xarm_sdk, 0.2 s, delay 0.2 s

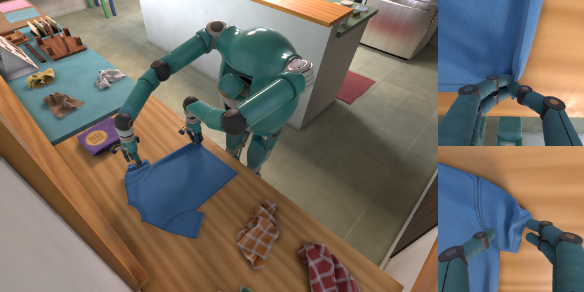R 624 -132 831, 9 1 -100, 4 -100 -1, 45, tips 0 -32 146, 12 30 147, -12 30 147. L 327 -66 810, 1 -1 -100, 3 -100 1, 0, tips 0 5 142, 12 -6 144, -12 -7 145. Base. Camera 820 680 1761, -44 -50 -74, -75 66 0
right.set_servo_cartesian([623.9, -132.4, 831.0, -179.5, -5.1, 2.5])
right.set_gripper_position(302)
right.move_thumb(0.0, -31.6, 145.8)
right.move_index(11.5, 30.3, 147.0)
right.move_middle(-11.5, 30.3, 147.1)
left.set_servo_cartesian([327.5, -66.3, 809.5, 179.3, -0.5, 2.0])
left.set_gripper_position(0)
left.move_thumb(0.0, 4.6, 141.6)
left.move_index(11.5, -6.4, 144.5)
left.move_middle(-11.5, -6.9, 144.6)
base.move(0.0, 0.0, 0.0)

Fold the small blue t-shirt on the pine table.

right.set_servo_cartesian([623.3, -132.1, 828.1, -179.5, -4.8, 2.8])
right.set_gripper_position(303)
right.move_thumb(0.0, -31.7, 145.8)
right.move_index(11.5, 30.4, 146.9)
right.move_middle(-11.5, 30.4, 147.0)
left.set_servo_cartesian([327.4, -66.3, 809.4, 179.3, -0.5, 2.0])
left.move_thumb(0.0, -15.4, 129.3)
left.move_index(11.5, 10.9, 135.7)
left.move_middle(-11.5, 11.1, 135.4)
base.move(-0.1, 0.2, 0.0)
